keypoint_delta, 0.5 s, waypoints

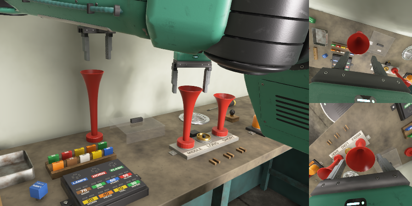R 123 196 781, 1 100 1, -98 1 -19, 93. L -181 108 821, 0 100 1, 76 0 65, 66. Base. Camera 412, 1 30 95, 100 -4 0

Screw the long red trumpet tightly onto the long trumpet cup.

R519468560489500531511500468 L491499504529501524471501475 B500500500
